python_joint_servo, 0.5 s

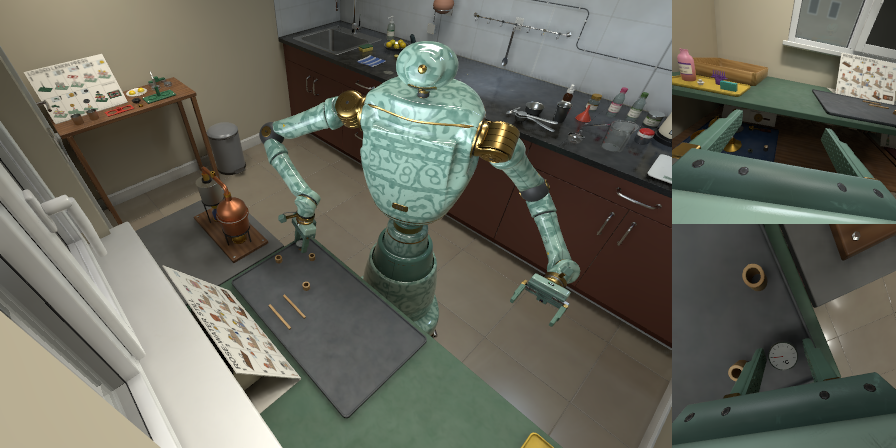R joints 56 65 -96 120 60 -79 -54, 342 -318 30, 19 -12 -97, -53 -85 0, 52. L joints -33 28 31 81 -49 67 -142, 289 498 86, 95 -31 -7, -31 -95 -5, 110. Torso joints 358. Base. Camera 1117 286 1058, -63 -36 -69, -48 88 -2
right.servo_j([0.984, 1.131, -1.681, 2.099, 1.039, -1.384, -0.941])
right.gripper.move(0.052)
left.servo_j([-0.579, 0.480, 0.542, 1.408, -0.847, 1.164, -2.470])
left.gripper.move(0.110)
torso.move(0.358)
base.move(0.000, 0.000, 0.000)

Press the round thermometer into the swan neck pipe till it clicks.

right.servo_j([0.984, 1.131, -1.681, 2.099, 1.040, -1.385, -0.941])
right.gripper.move(0.026)
